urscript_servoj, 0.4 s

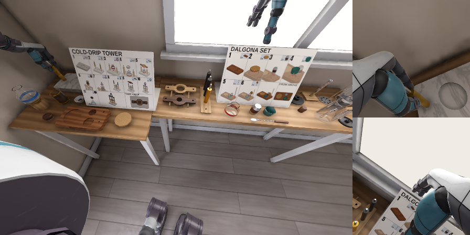R joints 117 38 -61 103 68 -88 40, 781 -77 382, -1 1 -100, 94 34 0, 119, tips 21 -14 152, 30 130 154, 6 130 155. L joints -1 82 35 64 89 -53 -9, 562 964 130, 0 -1 -100, -92 -38 1, 9, tips 24 -37 154, 24 -78 155, 9 -56 78. Torso joints 379. Base. Camera 220 25 556, 52 19 -83, 35 -94 0
servoj([2.0426, 0.6633, -1.0694, 1.7962, 1.1875, -1.5370, 0.6926]) # right
rq_move(0) # right
set_thumb([0.021, -0.014, 0.152]) # right
set_index([0.030, 0.130, 0.154]) # right
set_middle([0.006, 0.130, 0.155]) # right
servoj([-0.0236, 1.4356, 0.6038, 1.1185, 1.5606, -0.9174, -0.1651]) # left
rq_move(235) # left
set_thumb([0.024, -0.037, 0.154]) # left
set_index([0.024, -0.078, 0.155]) # left
set_middle([0.009, -0.056, 0.078]) # left
set_torso([0.379])
set_base([0.000, 0.000, 0.0000])

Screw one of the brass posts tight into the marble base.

servoj([2.0401, 0.6636, -1.0706, 1.7966, 1.1860, -1.5353, 0.6928]) # right
servoj([-0.0082, 1.4213, 0.5880, 1.2777, 1.0361, -1.0484, 0.7101]) # left
rq_move(213) # left
set_thumb([0.023, -0.030, 0.153]) # left
set_index([0.023, -0.085, 0.154]) # left
set_middle([0.009, -0.055, 0.084]) # left
set_torso([0.380])
set_base([0.000, 0.000, 0.0004])
